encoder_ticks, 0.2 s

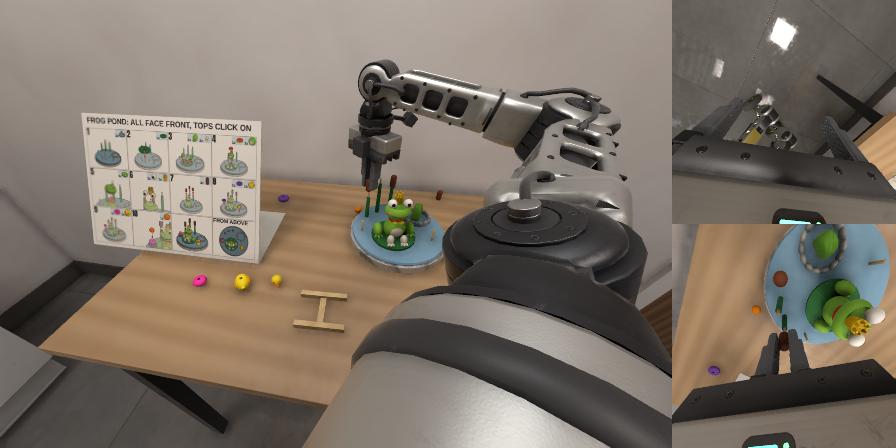R joints 67 96 -58 101 -87 98 -68, 326 -513 128, 0 -1 -100, -96 28 0, 14. L joints 100 71 -89 115 -83 98 -91, 380 310 133, 0 0 -100, 70 -71 0, 110. Torso joints 326. Base. Head -53 39. Camera 91 -68 409, 46 -62 -63, -80 -60 0
2807,3141,1387,3196,1063,3167,1273,14,3187,2857,1032,3362,1107,3159,1018,110,326,0,0,2048,1444,2496

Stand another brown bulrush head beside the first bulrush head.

2802,3142,1381,3197,1062,3156,1272,7,3187,2857,1032,3362,1107,3159,1018,110,326,0,0,2048,1445,2497
